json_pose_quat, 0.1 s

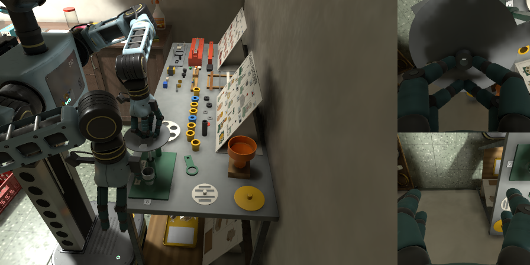R 404 -401 1147, 0 0 -100, 0 100 0, 112, tips 19 -66 131, 19 66 131, -19 66 131, -19 -66 131. L 399 -111 1090, 13 -5 -99, 39 92 0, 18, tips 19 17 130, 19 -17 131, -19 -6 127, -19 6 127. Base. Camera 588 -749 1631, -5 77 -64, 100 6 0
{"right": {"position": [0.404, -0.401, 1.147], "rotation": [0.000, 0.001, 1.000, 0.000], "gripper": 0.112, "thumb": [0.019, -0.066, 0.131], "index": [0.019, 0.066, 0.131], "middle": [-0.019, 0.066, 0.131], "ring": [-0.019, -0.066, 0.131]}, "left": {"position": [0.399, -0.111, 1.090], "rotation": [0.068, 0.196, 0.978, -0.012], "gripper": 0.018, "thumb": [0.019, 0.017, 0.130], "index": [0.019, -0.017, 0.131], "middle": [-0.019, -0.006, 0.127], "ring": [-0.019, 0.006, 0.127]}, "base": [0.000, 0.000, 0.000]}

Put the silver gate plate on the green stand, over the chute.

{"left": {"position": [0.400, -0.111, 1.082], "rotation": [0.047, 0.201, 0.978, -0.006], "gripper": 0.004, "thumb": [0.019, 0.005, 0.126], "index": [0.019, 0.004, 0.122], "middle": [-0.019, 0.004, 0.122], "ring": [-0.019, -0.004, 0.122]}}
